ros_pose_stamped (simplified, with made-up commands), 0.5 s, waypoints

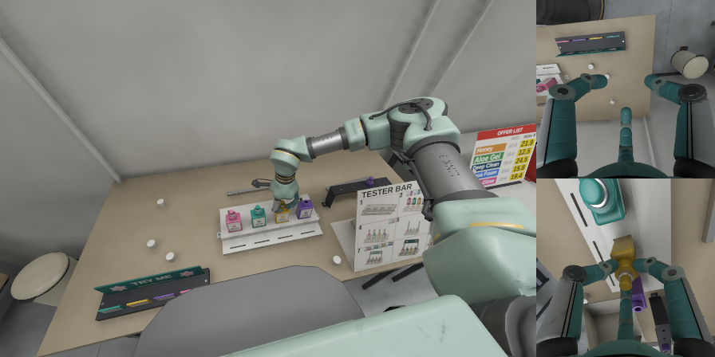R 470 -145 950, 0 -1 -100, 71 -71 0, 23, tips 0 -19 146, 17 9 146, -16 10 146. L 335 461 1223, -1 0 -100, -42 91 0, 58, tips 0 37 147, 32 -18 146, -33 -18 147. Base. Head -12 48. Camera 103 -14 1520, 66 -14 -74, -21 -98 0
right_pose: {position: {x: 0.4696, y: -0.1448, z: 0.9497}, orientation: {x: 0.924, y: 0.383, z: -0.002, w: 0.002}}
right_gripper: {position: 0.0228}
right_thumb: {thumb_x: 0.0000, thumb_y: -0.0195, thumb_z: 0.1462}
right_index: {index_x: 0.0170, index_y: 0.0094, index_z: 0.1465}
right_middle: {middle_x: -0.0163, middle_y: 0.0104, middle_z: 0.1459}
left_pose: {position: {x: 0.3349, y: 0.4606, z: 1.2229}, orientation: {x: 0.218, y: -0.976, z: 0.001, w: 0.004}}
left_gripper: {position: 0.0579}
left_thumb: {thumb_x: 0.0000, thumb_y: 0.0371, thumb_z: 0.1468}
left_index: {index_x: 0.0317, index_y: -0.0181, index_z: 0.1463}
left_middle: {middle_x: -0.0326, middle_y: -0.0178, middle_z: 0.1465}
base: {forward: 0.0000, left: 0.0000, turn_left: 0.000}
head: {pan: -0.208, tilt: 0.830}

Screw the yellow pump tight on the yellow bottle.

right_pose: {position: {x: 0.4694, y: -0.1445, z: 0.9492}, orientation: {x: 0.988, y: -0.153, z: -0.002, w: 0.004}}
right_gripper: {position: 0.0074}
right_thumb: {thumb_x: 0.0000, thumb_y: 0.0067, thumb_z: 0.1312}
right_index: {index_x: -0.0171, index_y: -0.0086, index_z: 0.1214}
right_middle: {middle_x: 0.0137, middle_y: -0.0086, middle_z: 0.1229}
left_pose: {position: {x: 0.3350, y: 0.4608, z: 1.2228}, orientation: {x: 0.217, y: -0.976, z: 0.000, w: 0.004}}
left_gripper: {position: 0.0582}
left_thumb: {thumb_x: 0.0000, thumb_y: 0.0375, thumb_z: 0.1461}
left_index: {index_x: 0.0325, index_y: -0.0174, index_z: 0.1467}
left_middle: {middle_x: -0.0331, middle_y: -0.0179, middle_z: 0.1463}
base: {forward: 0.0000, left: 0.0001, turn_left: 0.000}
